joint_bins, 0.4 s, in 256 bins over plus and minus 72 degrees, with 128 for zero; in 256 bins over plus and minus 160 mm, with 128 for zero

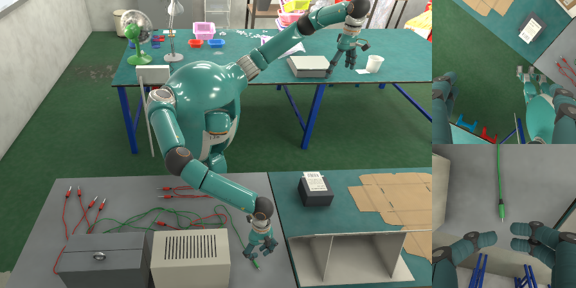R joints 93 43 -91 59 95 -68 -45, 629 -209 78, 13 -1 -99, 17 99 1, 16, tips 0 -17 129, 12 16 130, -12 16 130. L joints 154 84 -112 79 -57 115 -66, 397 382 522, 0 0 -100, 0 -100 0, 126, tips 0 75 145, 12 -74 147, -12 -74 147. Torso joints 472. Base. Camera 947 -673 1052, -59 47 -65, 61 79 2

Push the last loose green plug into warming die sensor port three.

124 128 128 130 125 132 130 32 128 128 128 128 128 128 128 128 128 128 128 128 128 128 128 128 255 128 128 128 128 128 128 128 128 128 128 128 128 128
